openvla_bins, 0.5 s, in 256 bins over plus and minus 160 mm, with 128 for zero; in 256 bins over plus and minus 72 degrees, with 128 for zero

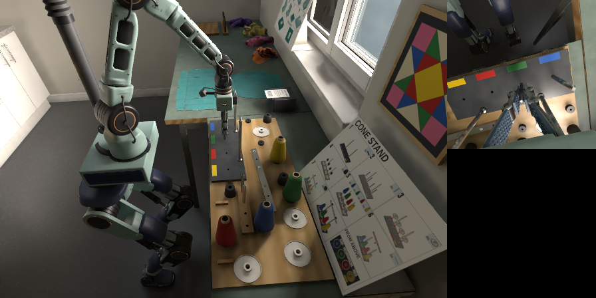R 4 -84 1058, 2 74 67, -6 -67 74, 9. Base. Camera 727, -3 -74 -67

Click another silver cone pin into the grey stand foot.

128 128 128 128 128 128 44 128 128 128
